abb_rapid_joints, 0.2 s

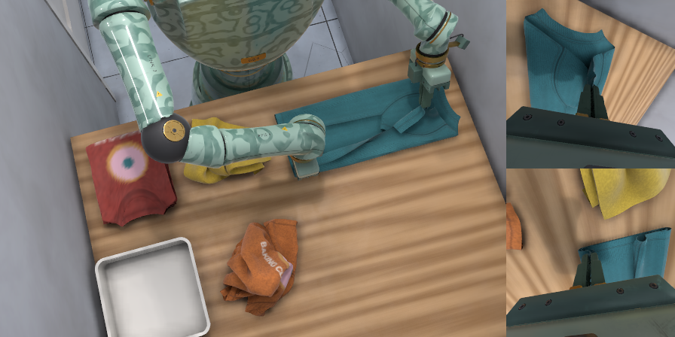R joints 90 0 -114 87 -119 77 -22, 400 45 42, 0 0 -100, -100 0 0, 4. L joints -15 18 24 138 67 -112 124, 337 374 80, 47 -1 -88, 88 0 47, 3. Torso joints 343. Base. Camera 701 -133 1302, -24 5 -97, 26 97 -1
T_ROB_R: MoveAbsJ [89.7,0.2,-114.3,87.4,-118.6,77.5,-21.9], vmax, fine, tool0;
T_ROB_R: g_MoveTo 3.9;
T_ROB_L: MoveAbsJ [-15.3,18.1,24.5,137.6,67.0,-112.1,124.5], vmax, fine, tool0;
T_ROB_L: g_MoveTo 2.7;
Set_torso [342.6];
Set_base [0.0,0.0,0.0];

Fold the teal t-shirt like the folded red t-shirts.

T_ROB_R: MoveAbsJ [88.9,0.0,-114.8,88.2,-119.6,77.1,-20.3], vmax, fine, tool0;
T_ROB_R: g_MoveTo 1.0;
T_ROB_L: MoveAbsJ [-22.5,12.8,26.6,138.6,61.0,-102.4,115.1], vmax, fine, tool0;
T_ROB_L: g_MoveTo 0.6;
